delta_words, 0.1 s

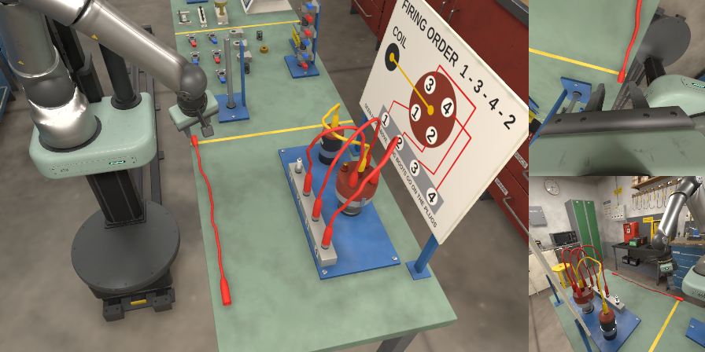R -171 745 812, -7 93 36, -85 14 -51, 44. Base. Camera 832, 1 76 66, 100 -1 0

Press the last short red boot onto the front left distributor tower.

R left 11 down 12 away 13 tipaway 3 cw 6 tipleft 5 B500500500
